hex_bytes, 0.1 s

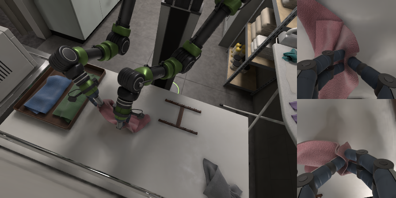R -178 616 309, 15 99 -8, -75 16 64, 0, tips 0 -11 145, 12 5 147, -12 5 147. L -54 638 228, -3 100 -6, -36 -6 -93, 2, tips 0 10 146, 12 -10 147, -12 -8 147. Base. Camera 1628, 8 87 48, 100 -9 0

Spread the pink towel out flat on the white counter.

7C77F87A080F80C81BFFF80080080080080080080080080082F7A37827E58027B9FFF800800800800800800800800800800800800
